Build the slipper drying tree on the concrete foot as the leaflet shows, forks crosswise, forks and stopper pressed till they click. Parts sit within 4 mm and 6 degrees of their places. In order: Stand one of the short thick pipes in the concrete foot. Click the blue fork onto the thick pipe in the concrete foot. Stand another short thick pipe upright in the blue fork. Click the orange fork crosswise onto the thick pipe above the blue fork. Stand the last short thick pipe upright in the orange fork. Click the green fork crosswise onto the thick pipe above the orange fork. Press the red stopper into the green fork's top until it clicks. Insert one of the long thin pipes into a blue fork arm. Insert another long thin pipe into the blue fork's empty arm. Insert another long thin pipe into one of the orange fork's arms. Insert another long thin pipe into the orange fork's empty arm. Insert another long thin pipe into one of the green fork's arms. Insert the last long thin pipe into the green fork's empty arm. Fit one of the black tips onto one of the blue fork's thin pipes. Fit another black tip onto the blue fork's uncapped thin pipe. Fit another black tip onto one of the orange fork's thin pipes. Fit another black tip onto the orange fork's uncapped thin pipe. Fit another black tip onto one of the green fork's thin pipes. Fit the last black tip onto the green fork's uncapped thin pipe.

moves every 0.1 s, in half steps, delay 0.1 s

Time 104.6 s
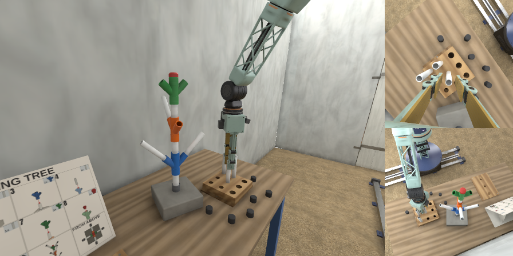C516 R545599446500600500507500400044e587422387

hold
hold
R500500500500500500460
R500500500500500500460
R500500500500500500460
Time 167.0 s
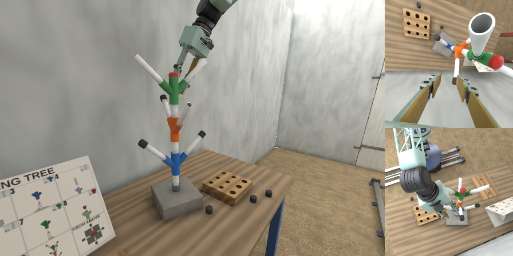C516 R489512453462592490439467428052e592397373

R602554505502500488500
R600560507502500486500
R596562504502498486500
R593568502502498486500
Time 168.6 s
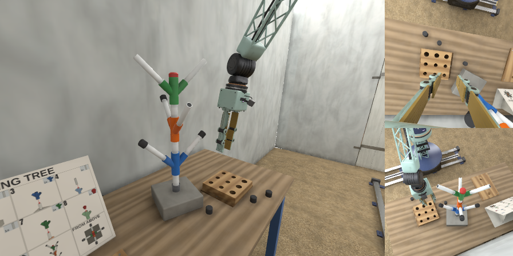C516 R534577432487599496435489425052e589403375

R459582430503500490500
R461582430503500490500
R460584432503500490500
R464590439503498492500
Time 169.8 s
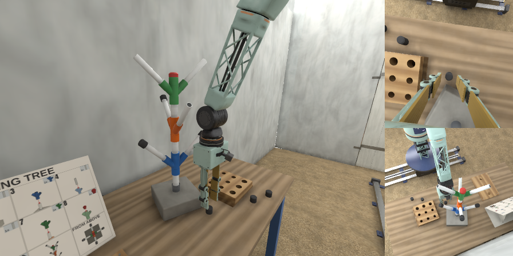C516 R518620405500600500435500424052e560431368

hold
hold
hold
R500510502
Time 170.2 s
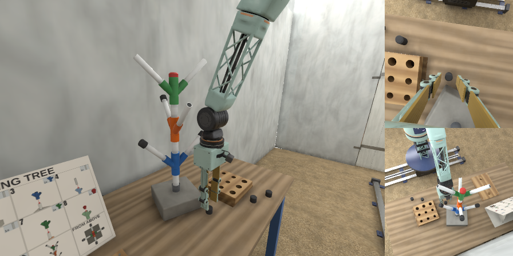C516 R518620405500600500435500424052e560431368

R500522502
R500536500
R500540498
R500534500
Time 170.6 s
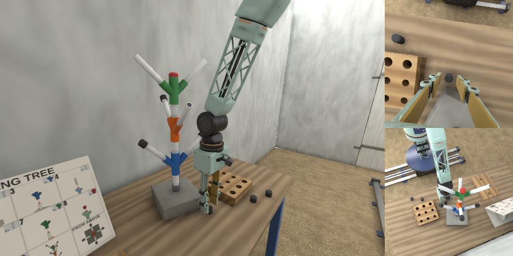C516 R518626405500600500435500424052e559437369

R500520502
R500508500
hold
hold
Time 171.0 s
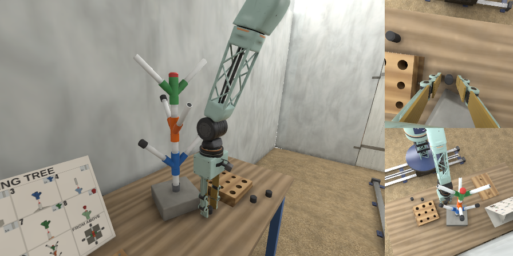C516 R518629405500600500435500424052e558439369

R500500500500500500460
R500500500500500500460
R500500500500500500460
hold
R500500500500500500460
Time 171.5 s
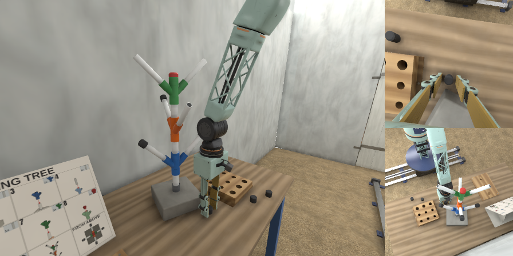C516 R518629405500600500435500424035e558439369

R500500500500500500471
hold
hold
R500490500
R500476500
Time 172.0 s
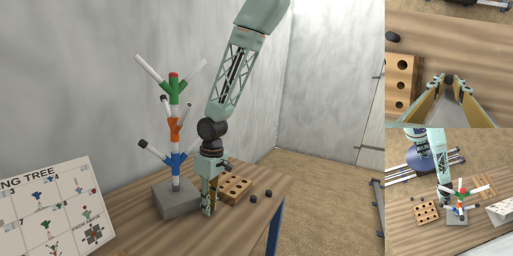C516 R518629405500600500435500424028e558439369

R500450502502498500500
R502430502506494501500
R503408504512490500500
R505396505518486500500
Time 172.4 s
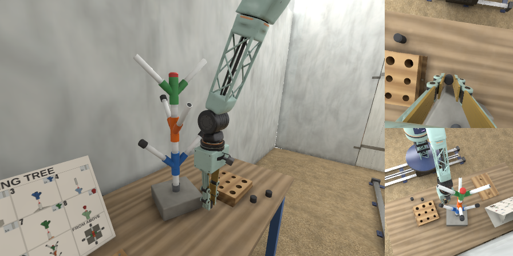C516 R519618405498600503437502422028e561426365

R505388507522484501500
R505388507522482501500
R505396507520484501500
R507402509520486499500
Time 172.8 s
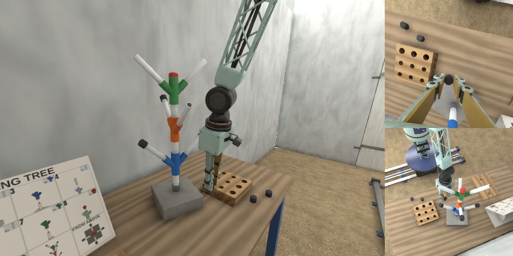C516 R520595406494598518446512416028e567405356

R505408509520486501500
R505414507518486500500
R504418501518488500500
R501416496518488500500
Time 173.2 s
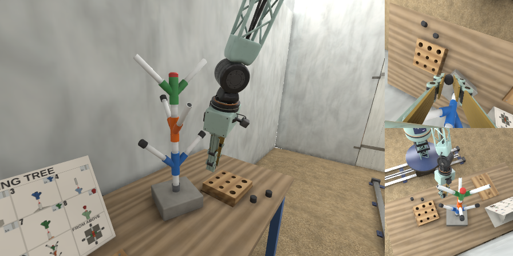C516 R521577408490595530455522414028e573390347

R497414492518488500500
R494412487518486500500
R492410481520486503500
R488404472522484503500
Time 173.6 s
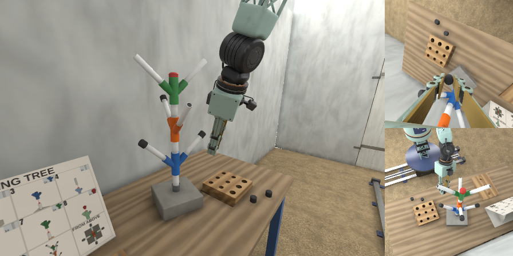C516 R520558406485590540463533413028e579377336

R482402465524484503500
R477402457522484501500
R476404449524484503500
R473408444524482503500
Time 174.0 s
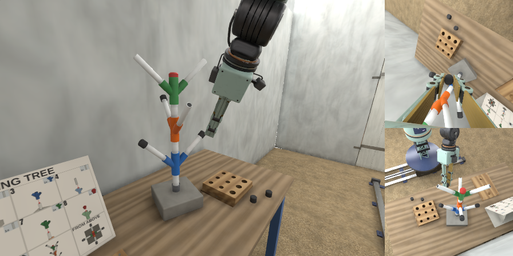C516 R517538398477582552472545415028e586364321

R467410443524482503500
R463418447522484503500
R464426451520486503500
R462444465514490502500
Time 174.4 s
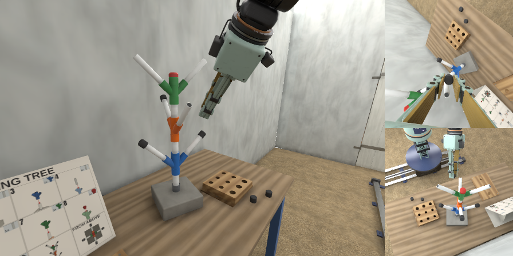C516 R510520386468573561481558421028e591356307

R462464481510494501500
R468488500
R474506511
R484512514502498502500
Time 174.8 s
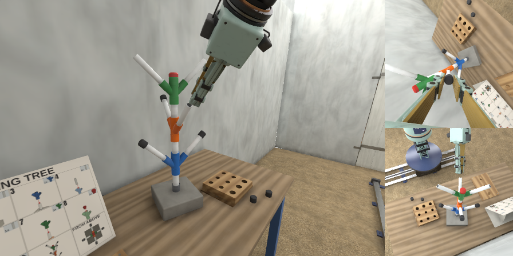C516 R503514383466569564483562424028e589356304

R493508509
R499502504
hold
R500502500
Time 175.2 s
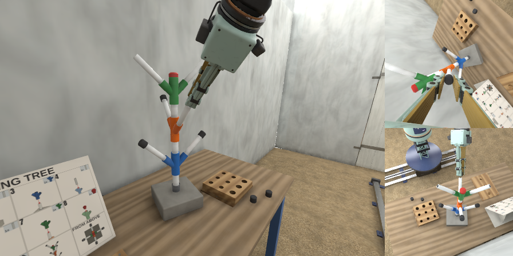C516 R502515385465568564483563424028e588357305

hold
hold
R497504504500500498500
R495510507
R492514511
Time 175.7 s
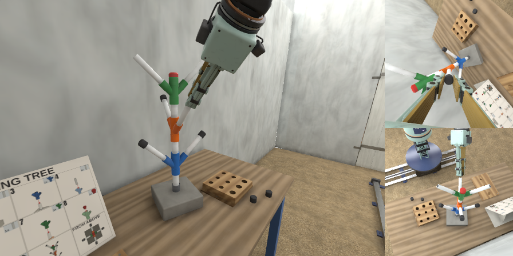C516 R502516385465568564484563424028e587358306

R492514513
R490514515
R489518519
R492518517
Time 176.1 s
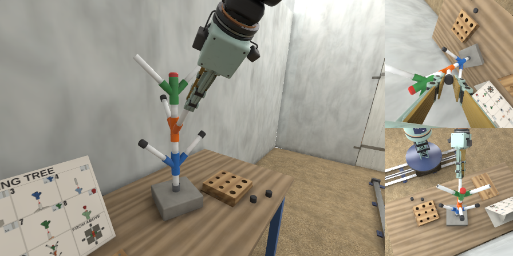C516 R500519388465569564484563424028e584361309

R494514511
R497506506
hold
hold
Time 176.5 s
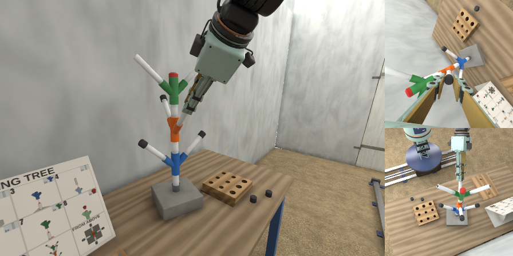C516 R499521390465568564484563424028e583362310

R497504504498500500524
hold
hold
hold
hold
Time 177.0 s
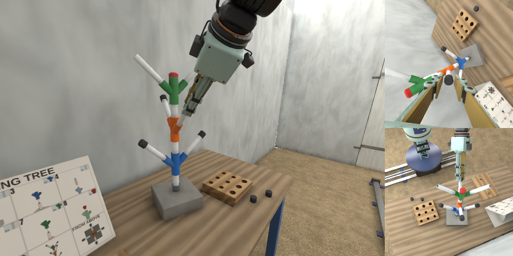C516 R498522391466569564484562423052e583362310

hold
hold
hold
R505490495
R509482489
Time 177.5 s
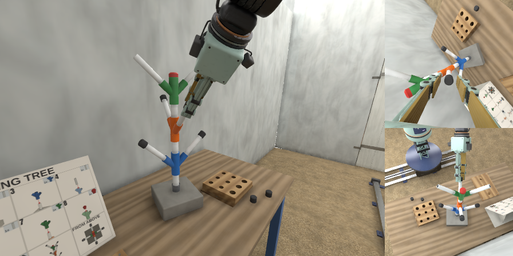C516 R499521390465569564484562424052e583362310

R524484487500500498500
R537498493501500496500
R554528507499496490500
R564550520498494482500
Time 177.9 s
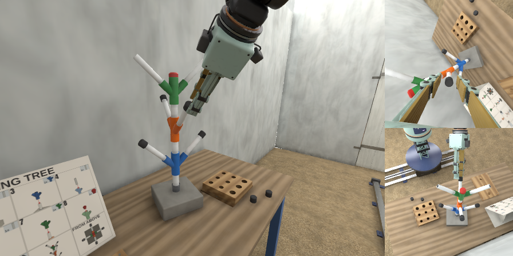C516 R506520389467570564486563424052e586359310

R571574531495492473500
R572580534496490469500
R574582536494488465500
R574580538494490465500
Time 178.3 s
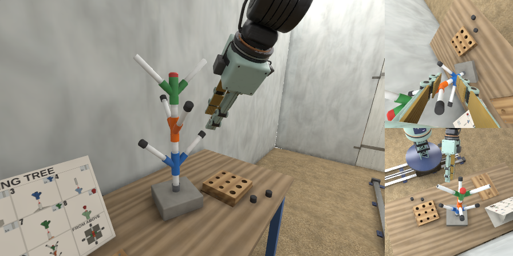C516 R521536396477577559506562422052e584365320

R574578538494490465500
R576578538496490465500
R575578540496490465500
R576578538496490465500
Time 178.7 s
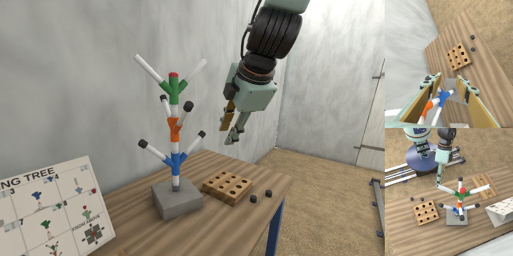C516 R536552404491583556526556421052e580373331

R576576538496490465500
R576576538496490465500
R576574538497490463500
R578574538497490463500
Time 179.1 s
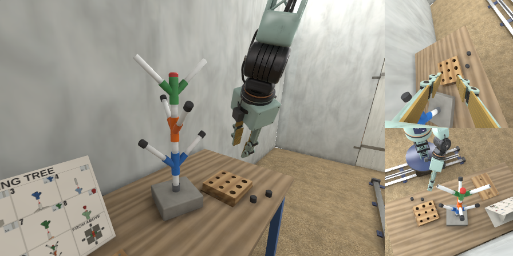C516 R551568412507585553545545423052e576385343

R578574538498490466500
R575574540498490466500
R574576538498488466500
R574578538498488466500
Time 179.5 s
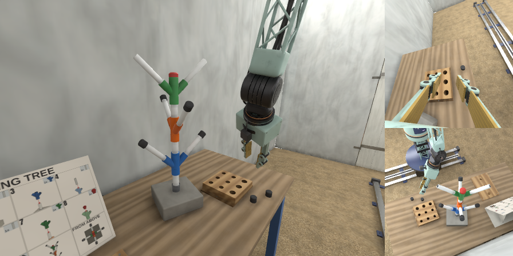C516 R567584420523583552561529426052e571400356

R572578536498488466500
R568582535498490466500
R564584535500490466500
R558586532500488468500
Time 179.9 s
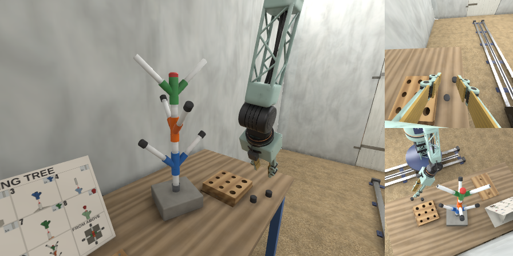C516 R582600427538577552571511431052e567420368

R547582524501490474500
R534572519502494482500
R519556511501496490500
R509540505
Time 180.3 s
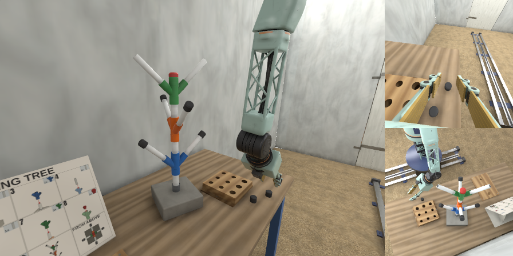C516 R590616432546571553575500434052e563439375

R502522502
R498512500502498500500
R498506500
hold
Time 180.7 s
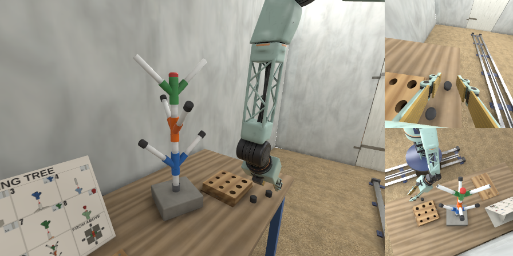C516 R590619432546571554576500435052e562442375

hold
hold
R500508500
R500520500
R500534500
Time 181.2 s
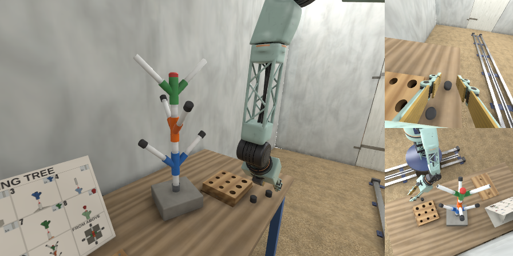C516 R590620432546571554576500435052e562444376

R500540498
R500532500
R500520500
R500508500
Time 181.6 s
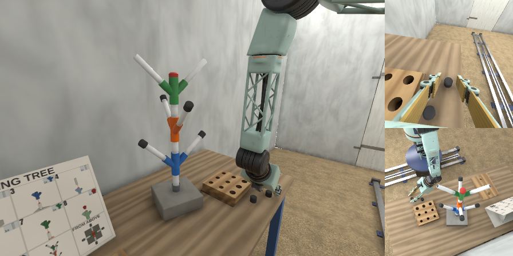C516 R590627432546570554576500435052e560451377

hold
hold
R500500500500500500460
R500500500500500500460
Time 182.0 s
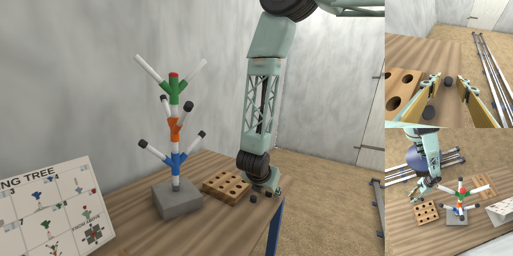C516 R590628432546571554576500435052e560451377

R498500500500500500460
R500500500500500500460
R500500500500500500468
hold
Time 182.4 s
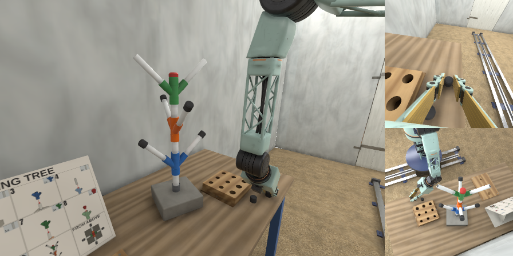C516 R590628432546571554576500435028e560451377

hold
hold
R500488500
R498474500
R493446493
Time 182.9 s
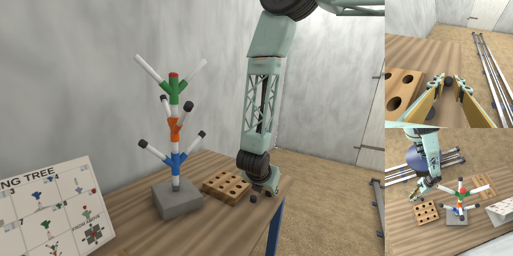C516 R590625432546570554576500435028e561448376

R488426484500500498500
R482406471501498494500
R475400462501496490500
R468398453502494486500
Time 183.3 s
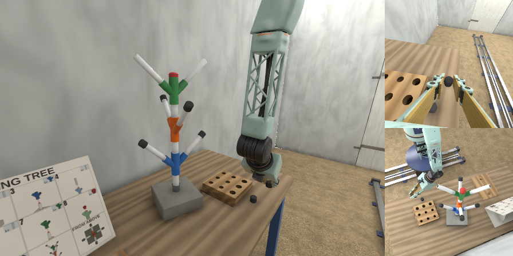C516 R586608426545570556578499438028e560432368

R464400449502494484500
R461404444502494482500
R461406440502492482500
R457408440502492484500
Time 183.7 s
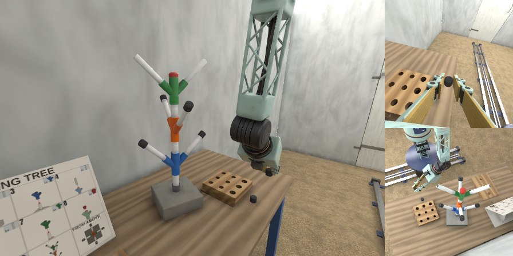C516 R578587415547565560582493443028e556417352

R457408440502492484500
R454410437502494484500
R454412437504494484500
R449412441504492482500
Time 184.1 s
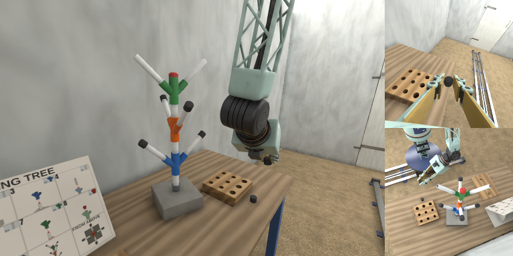C516 R569569403548559564585486449028e553404334

R445412444502492484500
R438412448502492484500
R436414453504492484500
R429414458504492484500
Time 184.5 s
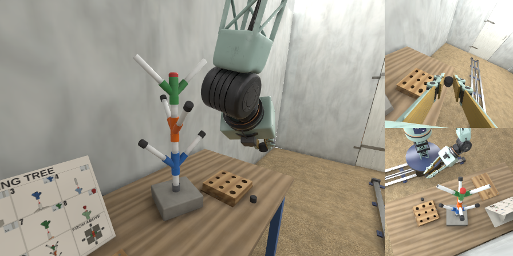C516 R557551392549554569587478455028e553394318

R424416466504492484500
R419418469504492484500
R417420475504490486500
R414422481506490487500
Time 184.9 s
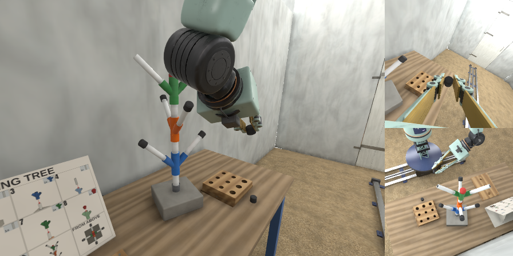C516 R541533385549548572587471460028e553388307

R411424484506490487500
R407428490506488485500
R404428494506488485500
R402430497506488487500
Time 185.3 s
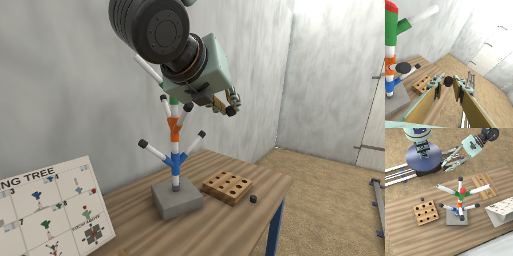C516 R523518383548543576586463466028e551388300

R401432501506488487500
R400434505506486487500
R400436509506486485500
R398438511508486487500
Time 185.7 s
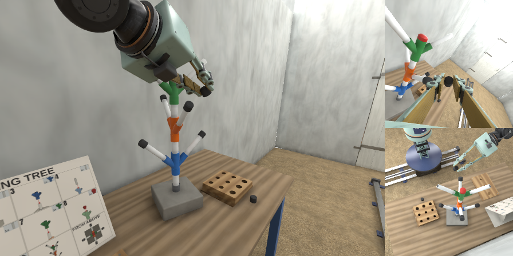C516 R502504383547538580585455471028e547392296

R397440515508486487500
R397442517508486487500
R395442517508484487500
R395442517508484487500
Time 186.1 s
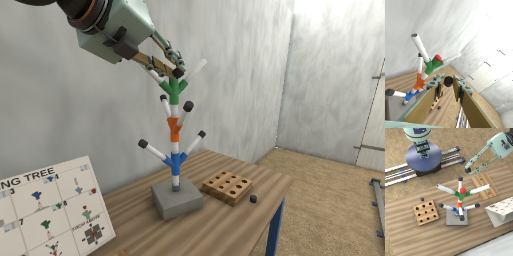C516 R482492386545533583582448476028e541400295

R397442519508484487500
R396446523508484487500
R396448525508484487500
R400452527509484489500
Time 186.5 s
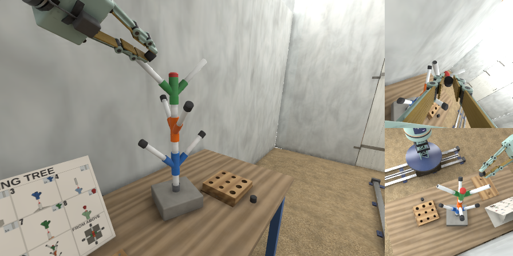C516 R461480390541529586579441482028e533412295

R408460528509486491500
R429476533509490493500
R451494534509492495500
R480512532
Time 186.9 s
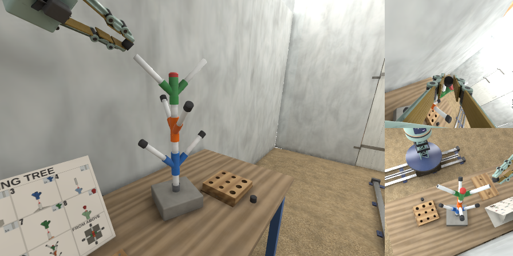C516 R446474396539526588577438484028e526428297

R501520522
R508518513
R507512507498498500500
hold
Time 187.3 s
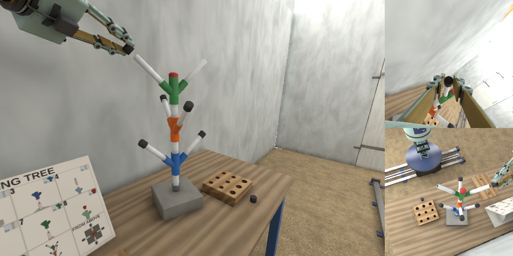C516 R446477399537522590577438484028e527427299

hold
hold
hold
R506506503
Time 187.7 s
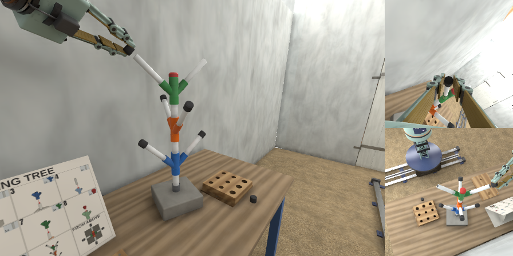C516 R446477400537523590577438485028e527427299

R509512505
R511514508
R511514508
R515516508
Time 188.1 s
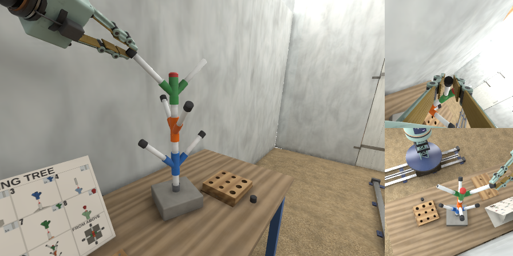C516 R448480401537523590577438485028e528426300

R519518511
R517516508
R511512506
hold
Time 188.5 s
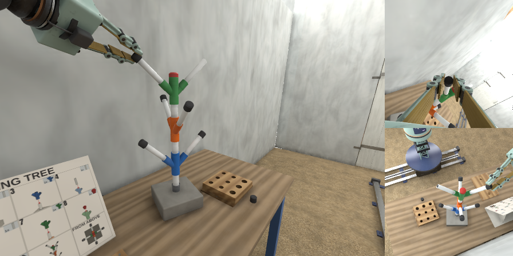C516 R452483402536523590577438485028e529424301

R502504502
R502502502498502500500
hold
hold
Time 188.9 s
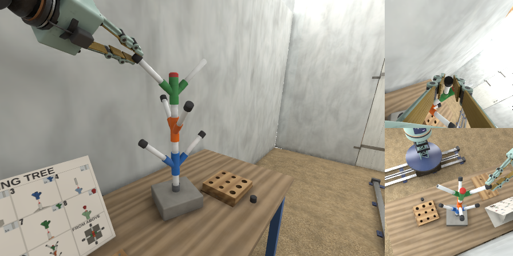C516 R452483402537524590577438485028e529424301

R500504500500500500524
hold
hold
R502502502
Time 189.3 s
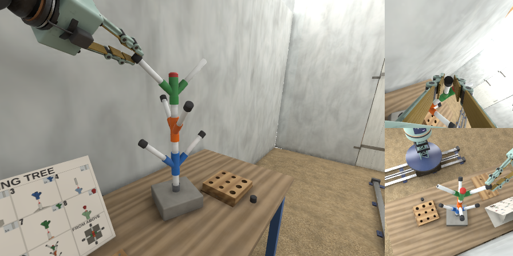C516 R452484403537524590577438485044e529424301

hold
hold
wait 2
R495494491
R493488479
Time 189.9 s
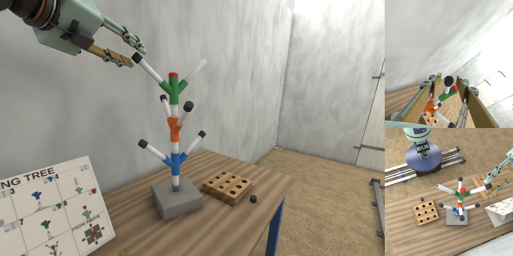C516 R452484403537524590577438485052e529424301

R497486461
R507490448502502502500
R532504442501508506500
R554522441500514512500
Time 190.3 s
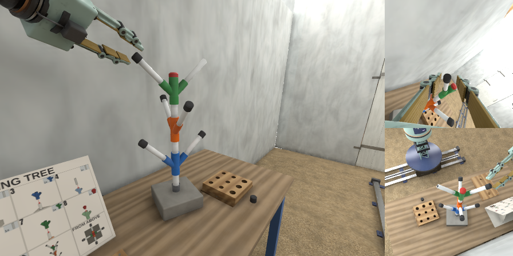C516 R452482394537524590577439484052e530420295

R577538448498522518500
R585548453497528522500
R590552459495534524500
R590554463495536526500
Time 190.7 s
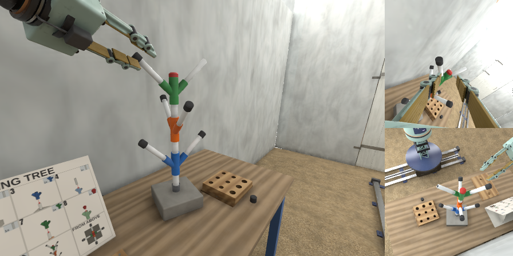C516 R468490384545528585582450473052e533411293

R591556469495536526500
R590556473495536526500
R588558475494538528500
R590556475494538528500
